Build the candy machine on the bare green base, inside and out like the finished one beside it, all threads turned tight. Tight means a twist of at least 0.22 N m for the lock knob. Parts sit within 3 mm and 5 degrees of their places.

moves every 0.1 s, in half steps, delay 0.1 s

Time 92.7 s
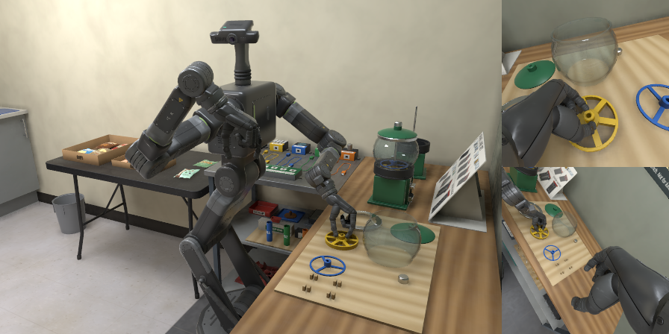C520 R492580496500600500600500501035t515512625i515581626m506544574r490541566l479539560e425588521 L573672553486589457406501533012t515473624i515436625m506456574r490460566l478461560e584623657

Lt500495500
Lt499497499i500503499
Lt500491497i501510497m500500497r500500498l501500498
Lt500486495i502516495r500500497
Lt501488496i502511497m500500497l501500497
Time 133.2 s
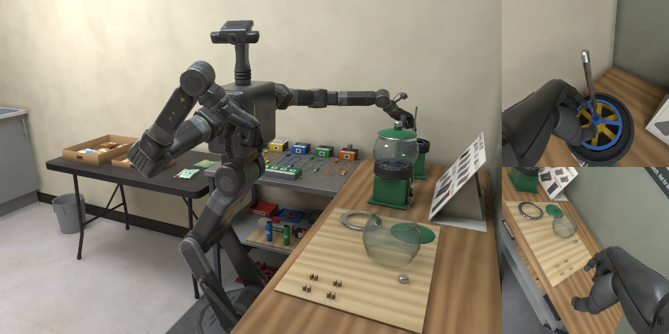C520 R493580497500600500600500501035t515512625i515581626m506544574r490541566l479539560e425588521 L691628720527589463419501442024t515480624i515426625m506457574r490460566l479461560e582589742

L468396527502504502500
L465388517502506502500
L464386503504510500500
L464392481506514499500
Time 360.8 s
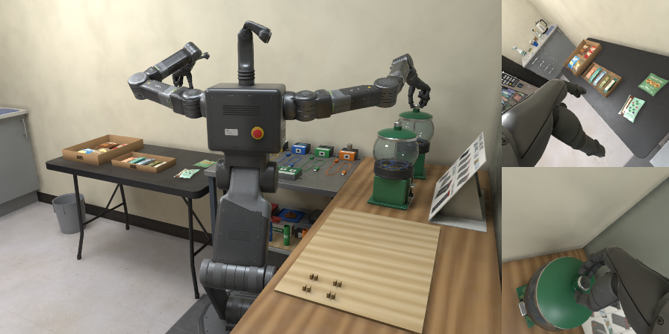C520 R694596716500600499595500530031t514522624i524568625m506569625r490542556l478542551e631568646 L417580770500600500569500428096t515512623i524396625m506394625r490460566l479461560e378564706

R500498498500392502500t501501500i500502500l501498505e502502482
R500498498502398502500r499501505l500500503
R498496498502404500500r500500505l500500503
R496498500502432498500r500500504l500500502
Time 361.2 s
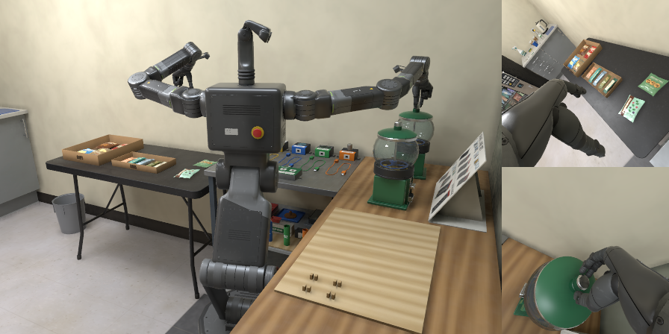C520 R694596716499600499553501585033t515522624i524571625m506571625r490541562l478540557e632569641 L417580770500600500569500428096t515512623i524396625m506394625r490460566l479461560e378564706

R496498500502466498500r500499503
R498498498500490500500
Rl501500501
hold
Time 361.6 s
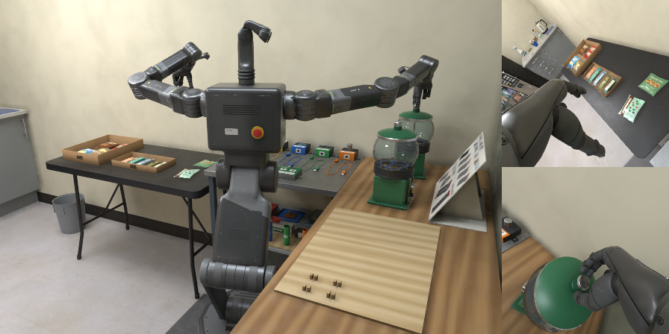C520 R694596716500600500532500595033t515522624i524571625m506571625r490540566l478540558e631568646 L417580770500600500569500428096t515512623i524396625m506394625r490460566l479461560e378564706

hold
Rl500499501
Rt500503500i500497500m500496500
R498498500500502500500t500505500i500495500m500495500
Rm500495500
R498496498500504500500t500499500i500495500m500495500
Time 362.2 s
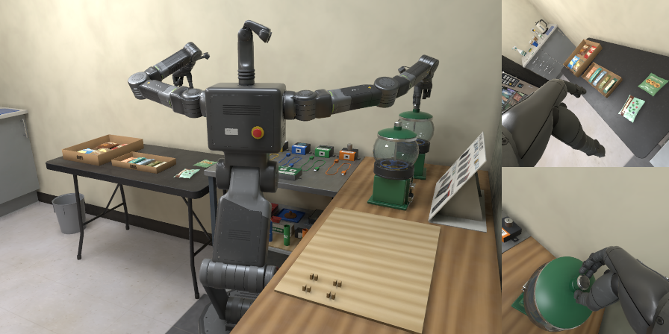C520 R694596716500600500532500595029t515524624i524568625m506568626r490540566l478539560e630568647 L417580770500600500569500428096t515512623i524396625m506394625r490460566l479461560e378564706

R498496498500508498500t500499500i500495500m500495500
R498498500500518498500i500495500m500494500
R498498498500532500500t501507499i499498499m500497499
R498498496500556500500t501516496i499495498m500495497r500500497l501501498
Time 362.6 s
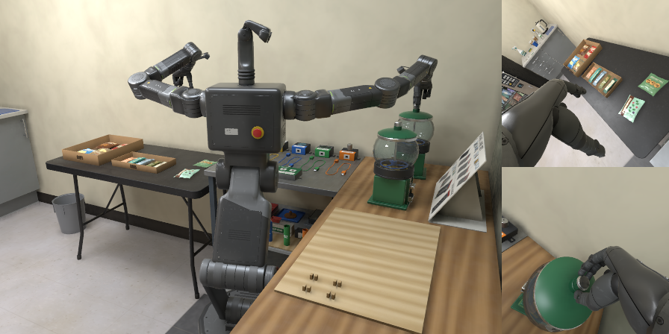C520 R694596716500600500538500593025t515523625i524564626m506563626r490540566l478539560e631568645 L417580770500600500569500428096t515512623i524396625m506394625r490460566l479461560e378564706

R498498496500578500500t502525493i498492497m499491495
R498496498500596500500t503523493i498490497m499489495r500500497l501500497e501494488
R498496498500606500500t503522493m499488495r500500497l501500498
R498496500500614500500i498489496r500500497l501500498
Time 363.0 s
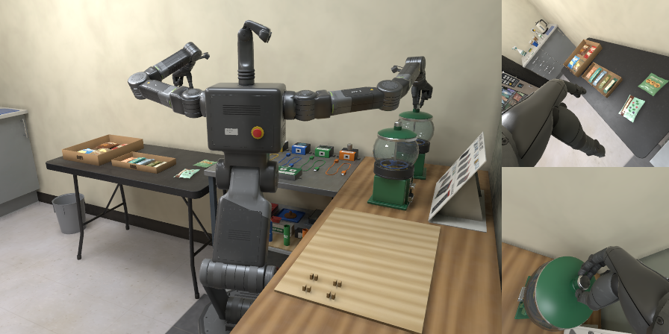C520 R694596716500600499576501565021t514527624i524564625m506563625r490540563l479540557e632569640 L417580770500600500569500428096t515512623i524396625m506394625r490460566l479461560e378564706

R498496500502620498500r500500497l500500498
R498496500502614498500r500500497l500500498
R498496498500604498500
R498496498500584500500t504523493i498490497m500490496r500501497l500501498
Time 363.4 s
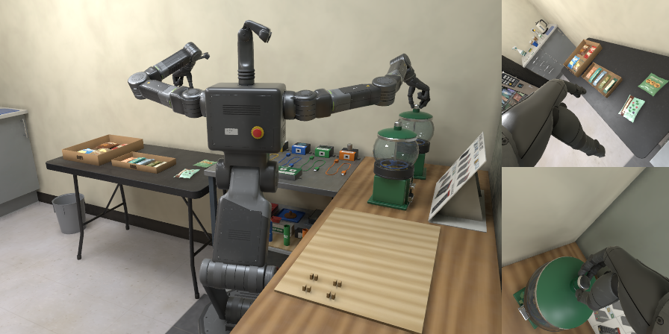C520 R694596716500600500600500494021t513527624i524563625m505563625r490540560l479540555e629567651 L417580770500600500569500428096t515512623i524396625m506394625r490460566l479461560e378564706

R498496498500548500500
R498494498500520500500
Rt506522493r500501499l500501498
R498496498
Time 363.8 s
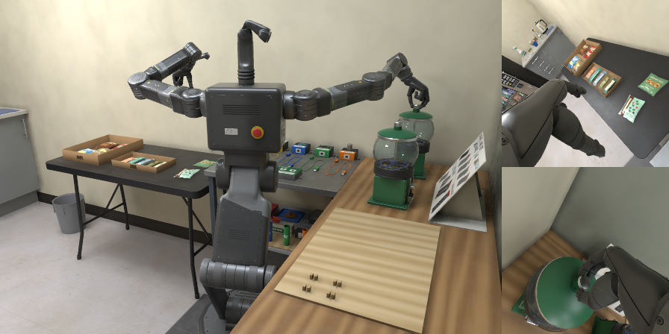C520 R694596716500600500590499457021t513527624i524563625m505563625r490540558l478541553e624564664 L417580770500600500569500428096t515512623i524396625m506394625r490460566l479461560e378564706

R498496498
Rr499501499
hold
hold
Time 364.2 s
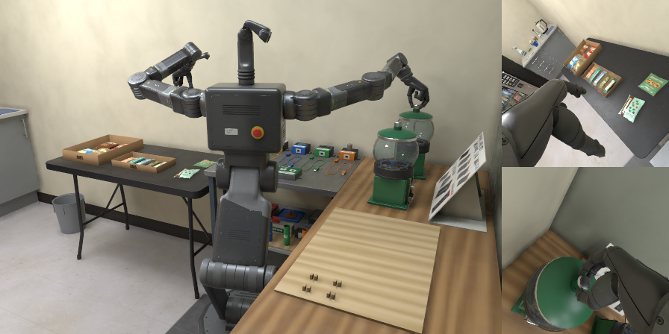C520 R694596716500600499590499456021t514527624i524563625m505563625r490542556l478541551e624564665 L417580770500600500569500428096t515512623i524396625m506394625r490460566l479461560e378564706

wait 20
R498496498500496500500t502511498i499494499m500495498r500501500
R498496498500490500500t500499500i500499500m500499500r500500499
R498496498500472500500i500501500m500501500r500499500e519500462
R498496500500452500500t500499500i500502500m500502500r500499500
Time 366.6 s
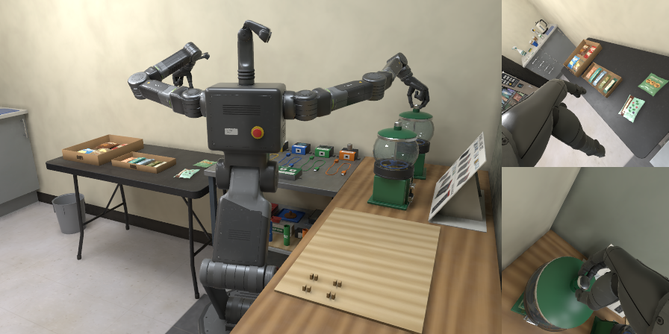C520 R694596716500600499591499459022t514526624i524564626m505563626r490542556l478541551e625564664 L417580770500600500569500428096t515512623i524396625m506394625r490460566l479461560e378564706

R498498500500426502500t500499500i500502500m500502500
R498498498500406502500t500498500i500503500m500502500r500501500
R500498496500394502500t500496500i500505500m501506500r500499502l500499503
R500496496502392500500t501498500r500499506
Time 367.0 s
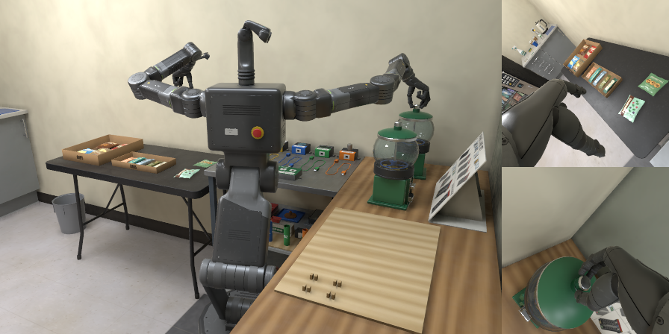C520 R694596716500600499600500503027t514524624i524566626m505566626r490541556l478541551e630567650 L417580770500600500569500428096t515512623i524396625m506394625r490460566l479461560e378564706

R498496496502392500500i500503500r500499504l501498506
R498498498502392500500r500500503e504504476
R498498500502396502500r500500502l500500503
R500496500502404500500r500500502l500500502
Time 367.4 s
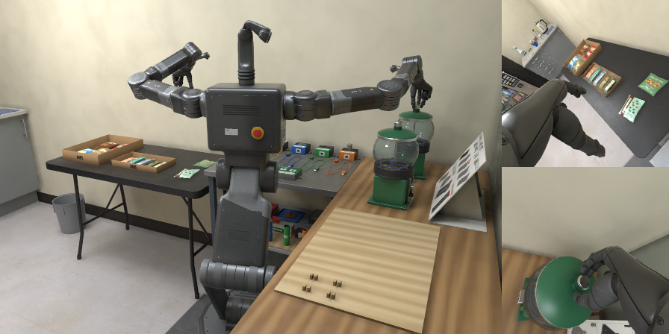C520 R694596716500600499573501569034t515522624i524571626m506572626r490540561l479539556e632569640 L417580770500600500569500428096t515512623i524396625m506394625r490460566l479461560e378564706

R498496500502430500500r500500502
R498498500500464498500r500500502
Rr500500502l501500501
Rr500500502l501500501
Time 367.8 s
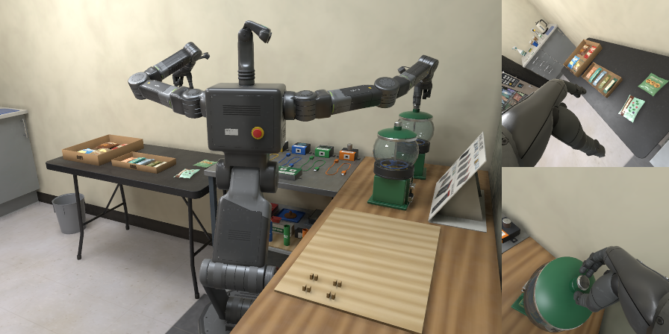C520 R694596716500600500532500595034t515522624i524571626m506572626r490540564l478539558e630568646 L417580770500600500569500428096t515512623i524396625m506394625r490460566l479461560e378564706

Rr500500502
hold
Rt500501500i500498500m500497499
Rt500505500i500494500m500494499
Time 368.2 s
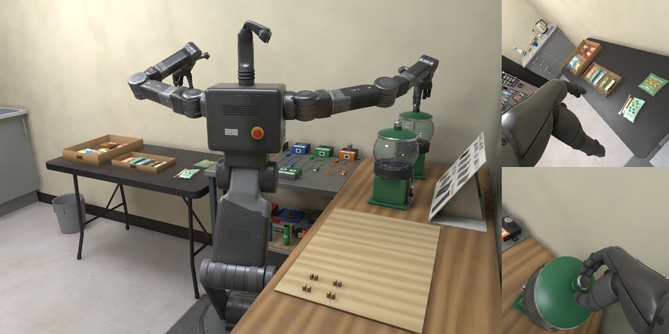C520 R694596716500600499532500595034t515522624i524571626m506572626r490540566l479539559e630568647 L417580770500600500569500428096t515512623i524396625m506394625r490460566l479461560e378564706

R498498498500502500500
R498498498500504500500t500504500i500494500m500495500
R498496498500506500500t500499500i500494500m500496500
R498496500500514500500i499499499m500496500
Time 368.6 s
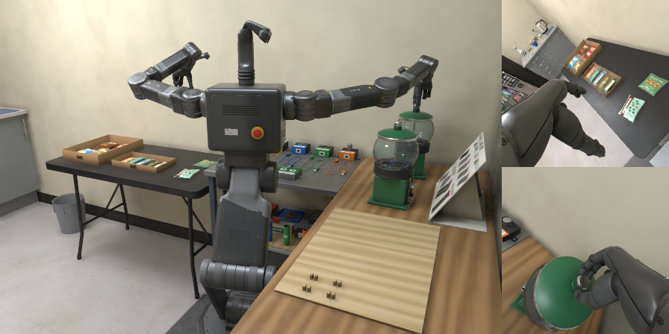C520 R694596716500600499534500594025t515525624i524565626m506565625r490540566l479539559e631568646 L417580770500600500569500428096t515512623i524396625m506394625r490460566l479461560e378564706

R498498498500528500500i499500499m500495500
R498498498500550500500
R496496496500572500500t501508499i500495499m500498499r500500499
R496496496500590500500t502515497i499491498m500495497r500500497l500500498e502498476
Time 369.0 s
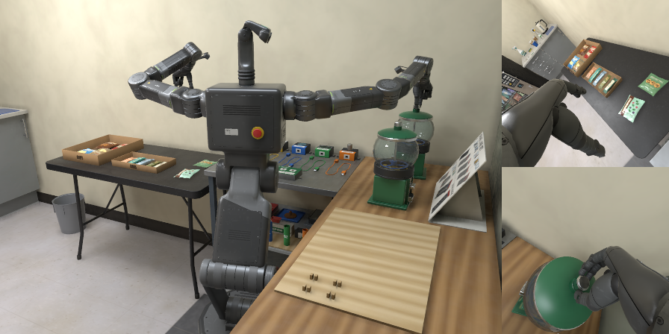C520 R694596716500600499555501584025t515523624i524565625m506563626r490540566l479539559e631569642 L417580770500600500569500428096t515512623i524396625m506394625r490460566l479461560e378564706

R496496498502604500500t502522494i499488497m500491495
R496496498502612498500t503522493i498487496m500489494r500500497l501500497
R496496500500618498500t503522493m500488495r500500497
R496496500500616500500t503518495i497489497m500490496l501501498
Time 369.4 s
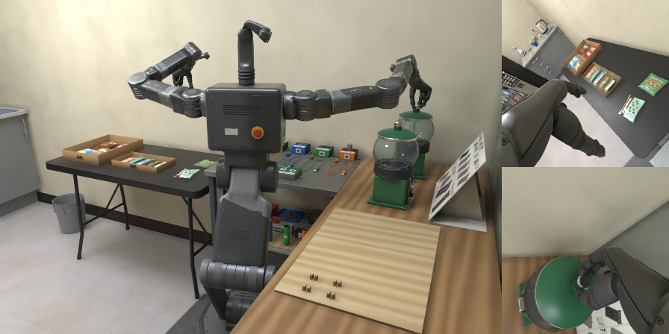C520 R694596716500600500596500529021t514527624i525563625m506563625r490540563l479539557e631568641 L417580770500600500569500428096t515512623i524396625m506394625r490460566l479461560e378564706

R496496500500608500500t504520494i497488497m499489496r500500497l500500498e468474607
R496496500500594500500t505522493i497487496l500500498
R496494498500560500500m499489495r500501497l500500498
R496496498500526500500r500501497l500501498
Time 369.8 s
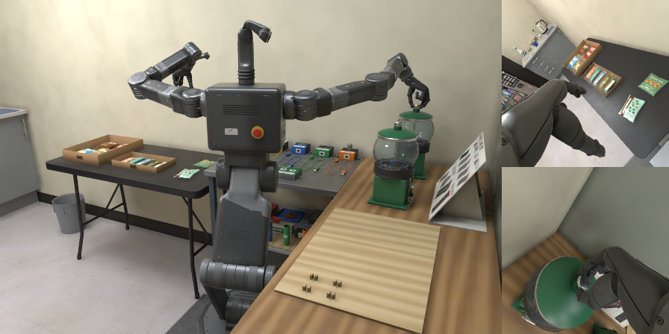C520 R694596716500600500592500461020t513527624i524563626m506562625r490540560l479540554e626564660 L417580770500600500569500428096t515512623i524396625m506394625r490460566l479461560e378564706

hold
hold
Rt505519495i498489496m500491496r500501499l500501498
Rt504515496i498490497m500492497
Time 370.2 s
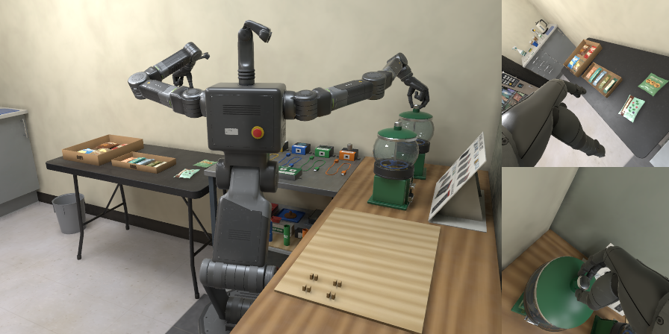C520 R694596716500600500590500457020t514527624i524563626m505562625r490541557l479541552e624564664 L417580770500600500569500428096t515512623i524396625m506394625r490460566l479461560e378564706

R496496500
R494494503r499501499
Rt504516495
Rt504518495i498488496m500490496r500501499
Rt504521494i498487496m500489495
Rt505522493i498486495
hold
Ri497486495
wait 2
Rt504520494i497487496
R494494501500496500500t502510498i499494498m500495498
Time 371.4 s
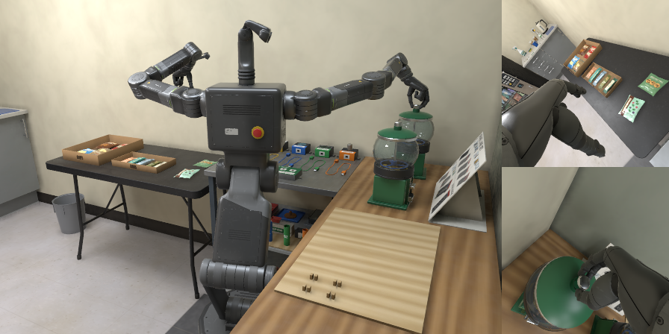C520 R694596716500600499590500457020t514527624i524563626m505563625r490543556l478541551e624563665 L417580770500600500569500428096t515512623i524396625m506394625r490460566l479461560e378564706

R494494501500490500500t500499500i501500500m500500501
R494494501500472500500i500501500m500501500
R496496502502452500500t500498500i500501500m500501500
R498498502502424500500t500498500i499501500m500502499
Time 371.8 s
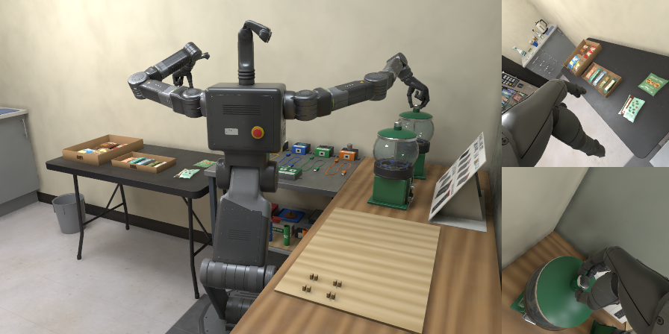C520 R694596716500600499595500468024t514526624i525566626m505565626r490543556l478541551e626564661 L417580770500600500569500428096t515512623i524396625m506394625r490460566l479461560e378564706

R498498500500406502500t500496500i500502500m500502499
R498498498500396502500t500496500i500507499m501506499r500498503l500499501
R498498498500392500500t501498500i500505499m501506499r500498506l500498505e516508430
R498496498502394500500r500499505l500499504
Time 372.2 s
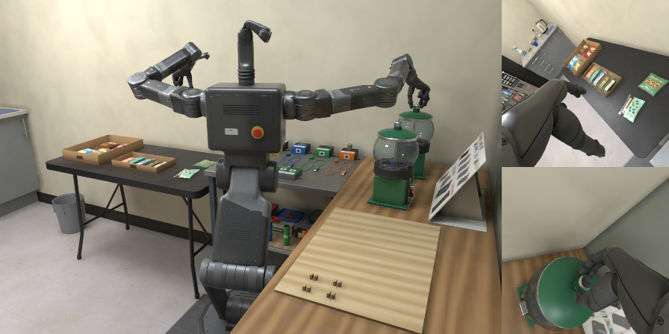C520 R694596717500600499595501530033t514522624i524570625m506570625r490541557l478541551e631568646 L417580770500600500569500428096t515512623i524396625m506394625r490460566l479461560e378564706

R498496496502394500500m500501500r500500503l501499506
R500496498502398502500m500499500r500500502
R502498498500404500500r500500502l501499504
R498498500500430500500r500500502l500500502
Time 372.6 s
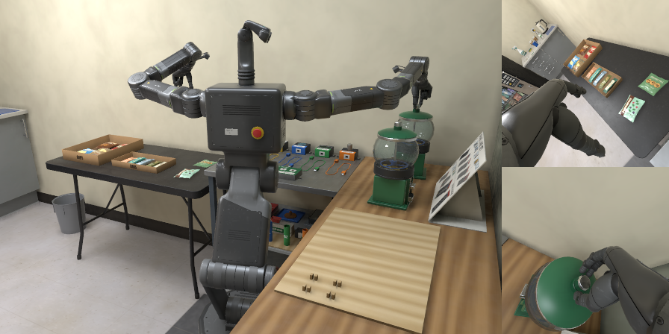C520 R694595716499600500553501585035t515522624i524571625m506572625r490541562l479539558e632569640 L417580770500600500569500428096t515512623i524396625m506394625r490460566l479461560e378564706

R496498500502464498500r500500502
Rr500500502
hold
Rr500500502
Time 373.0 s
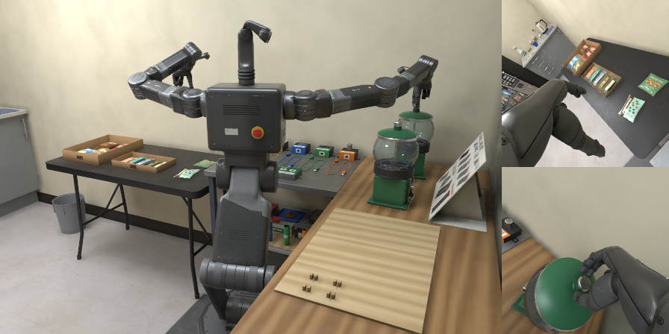C520 R694596717500600500532500595034t515522624i524571625m506572625r490541565l478539559e631568646 L417580770500600500569500428096t515512623i524396625m506394625r490460566l479461560e378564706

hold
hold
R500500498
R502500498498500500500
R500498498
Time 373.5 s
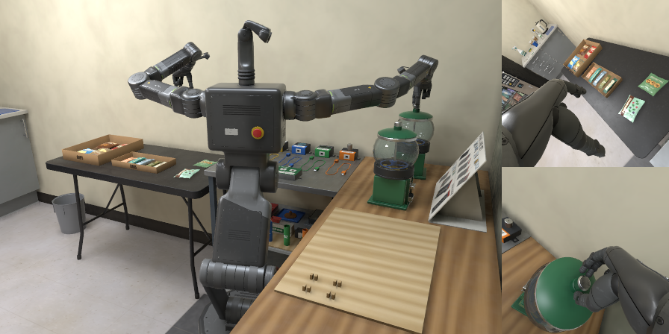C520 R694596716500600500532500595034t515522624i524571625m506572625r490541566l479539559e631568646 L417580770500600500569500428096t515512623i524396625m506394625r490460566l479461560e378564706

hold
hold
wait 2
R498496498500502500500t500502500i500498500m500498500
Rt500505500i500496500m500496500
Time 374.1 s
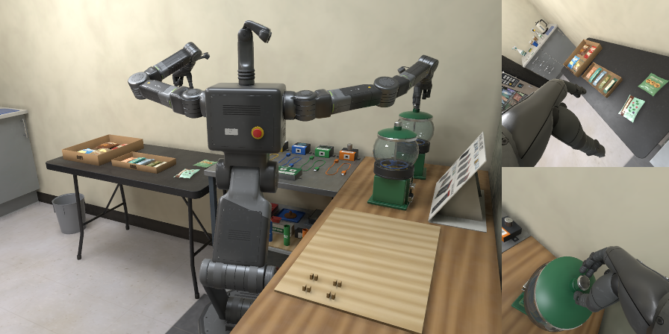C520 R694596716500600499532501595034t515522624i524571625m506572625r490541566l479539559e630567647 L417580770500600500569500428096t515512623i524396625m506394625r490460566l479461560e378564706

R498498498500504500500m500496500
R498498498502506500500t500504500i500496500m500496500
R498498500502518500500t500499500i500496500m500496500
R498496500500530500500t500498500i500496500m500496500
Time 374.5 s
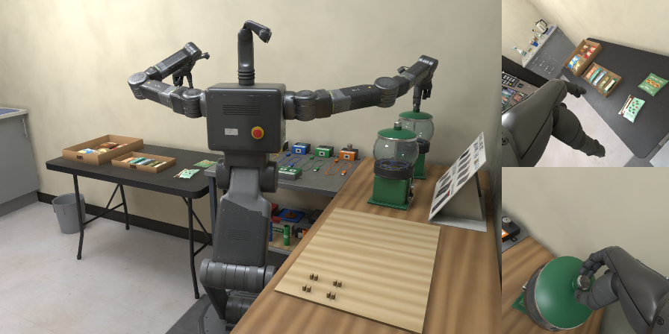C520 R694596716500600499535501594027t515525624i524567625m506567625r490541566l479539559e631568646 L417580770500600500569500428096t515512623i524396625m506394625r490460566l479461560e378564706

R498498500500554500500i500496500m500496500
R498498498500574500500t500501500i499500500m501500500
R498498496500594498500t501510498i499497499m500497498r500500499l500500499
R496496496500606500500t502519496i498493498m500493497r500500497l501500497e499490512
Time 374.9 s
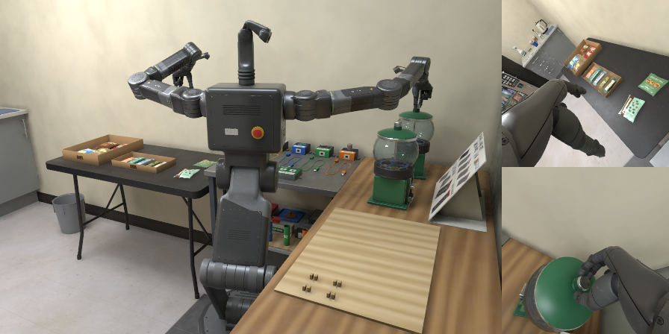C520 R694596716500600499563501578025t515523624i524564625m506564625r490541566l479539559e632569640 L417580770500600500569500428096t515512623i524396625m506394625r490460566l479461560e378564706

R496496498500614500500t502523493i498489496m499490496
R496494500500618498500r500500497
R496494500500614498500i498487496m499489496r500500497l501500498
R498494500500608498500l500500498
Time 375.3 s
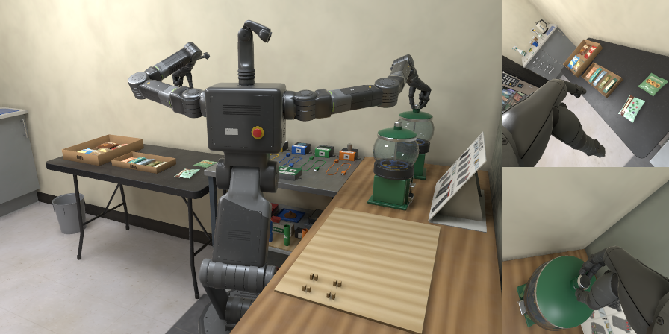C520 R694596716499600499599501515021t514527624i523564625m506563625r491541563l479539557e631567646 L417580770500600500569500428096t515512623i524396625m506394625r490460566l479461560e378564706

R498494498500588500500t504521493r499500497l500500498
R496494498500552500500t505522493m500491496r499500497l500500498
hold
Rr500501497l500501498
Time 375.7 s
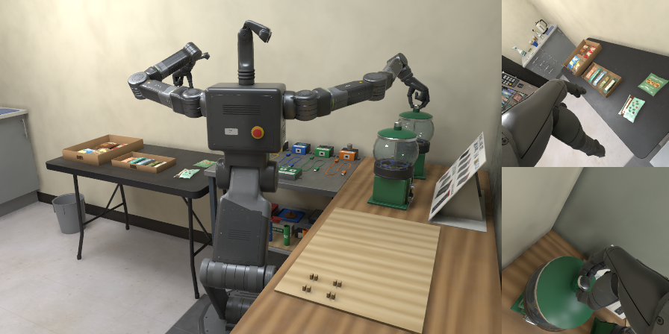C520 R694596716500600499591500458021t513527624i523564625m506563625r490540560l479539554e624564664 L417580770500600500569500428096t515512623i524396625m506394625r490460566l479461560e378564706

Rt504521494i499489497m500491497
Rt504515496i499492498m500494498
Rr500501499l500501499
Rr500501499
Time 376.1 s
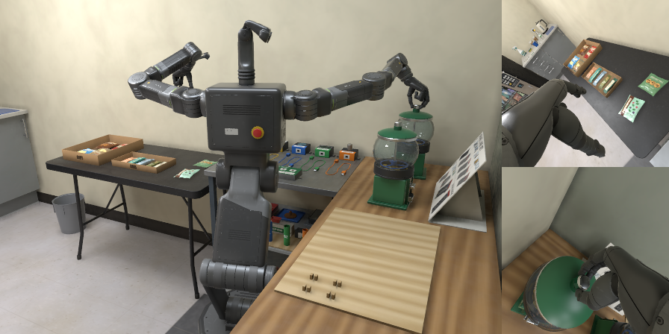C520 R694596716500600499590500457021t514527624i524564625m506563625r490541557l479540552e624564665 L417580770500600500569500428096t515512623i524396625m506394625r490460566l479461560e378564706

Rt503517496i499490497m500493497l500501499
Rt503519495m500492497r500501499
Rt504521494i498488496m499491496
Rt503516496i498492497m499493497
R496496500500496500500t501504499i499498499m500498499
R496496500500488500500t500499500i500501500m501501500r500499500e506496479
R498496500502470500500t500498500i501501500m501501500
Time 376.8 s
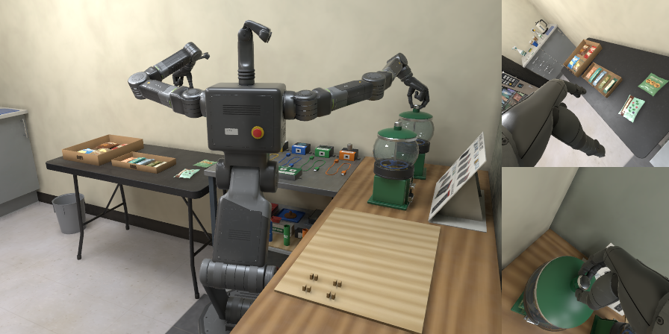C520 R694596716500600499590500457022t514527624i523564625m506563625r490543556l478542551e624564664 L417580770500600500569500428096t515512623i524396625m506394625r490460566l479461560e378564706

R498496500502450500500t500498500i500501500m500502500
R498496498500424500500t500497500i500502500m500502500
R498498498500404500500t500495500i500506500m500506500r500499502l500499501
R500498498500394500500t501498500i500505500m500506499r500498503l500499504
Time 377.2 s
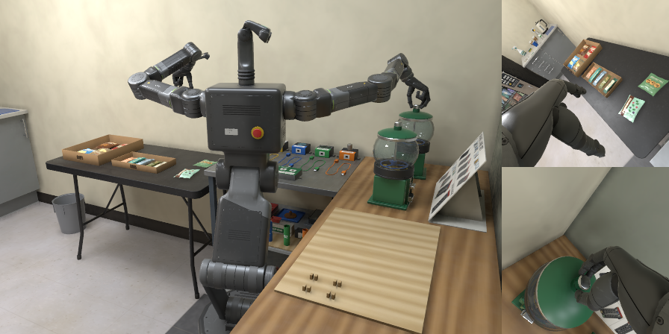C520 R694596716500600499599500487027t514524624i524567626m506567626r490542556l478542551e629565653 L417580770500600500569500428096t515512623i524396625m506394625r490460566l479461560e378564706

R500498496500392502500m500504500r500499506l501497504
R500496498500392502500m500501500l501499505
R500498498502394500500r500500503e504498480
R500498500502398500500r500500502l500500503
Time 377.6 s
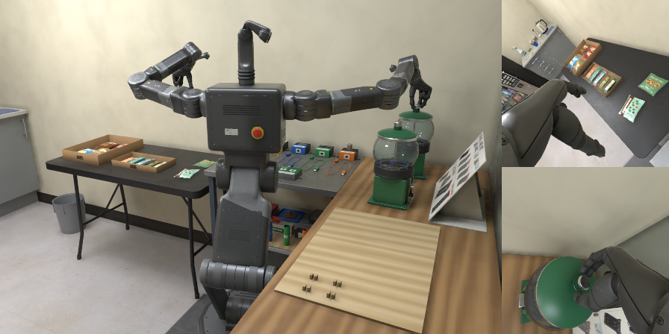C520 R694596716500600499583501556035t515522624i524571626m506572625r490540562l479539555e632569640 L417580770500600500569500428096t515512623i524396625m506394625r490460566l479461560e378564706

R500496498502406500500r500500502
R496496500502434500500r500500502l500500502
R496498500502468500500r500500502
Rr500500502
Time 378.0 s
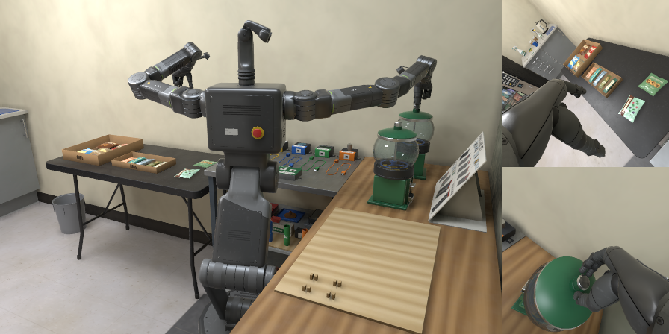C520 R694596716500600500536500593034t515522624i524571626m506572625r490540564l478539558e631567645 L417580770500600500569500428096t515512623i524396625m506394625r490460566l479461560e378564706

hold
hold
hold
Rt500502500i500497500m500498500
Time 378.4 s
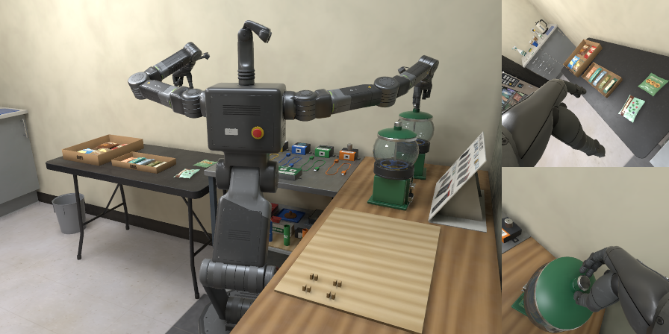C520 R694596716500600500532500595034t515522624i524571626m506572625r490540566l478539559e631567646 L417580770500600500569500428096t515512623i524396625m506394625r490460566l479461560e378564706

R498498498498502500500t500505500i500494500m500495500
R498498498498504500500m500495500
R498496500500508500500t500504500i500494500m500495500
R498496500502518498500t500499500i500494500m500495500
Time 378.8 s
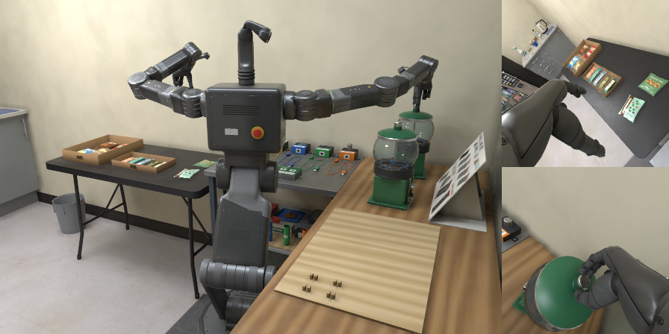C520 R694596716500600499534501594026t515525624i524566626m506567625r490540566l478539559e631567646 L417580770500600500569500428096t515512623i524396625m506394625r490460566l479461560e378564706

R498496498500530498500i500494500m500495500
R498498498500554500500i500499500m500495500
R498498496500576500500t501507499i499496499m500497499
R497498494500594500500t502516496i498493497m500494497r500500498l501500498
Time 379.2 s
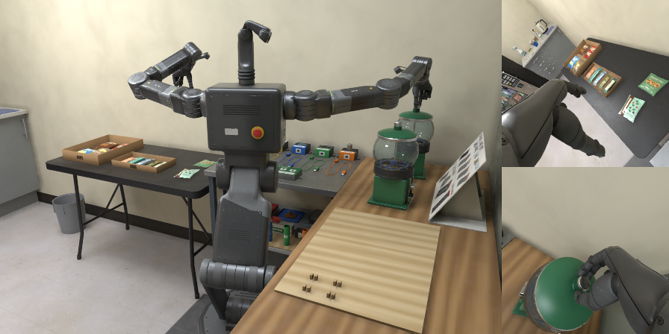C520 R694596716500600499557501582024t514523624i524563626m506563626r490540566l478539559e631568641 L417580770500600500569500428096t515512623i524396625m506394625r490460566l479461560e378564706

R498496496500606500500t503523493i498488495m499491495r500500497
R498496496500614500500t502523493i498486495m499489495l501500497
R498494498500618498500r500500497e482478566
R496494498500614498500t502521494r500500497l500500498
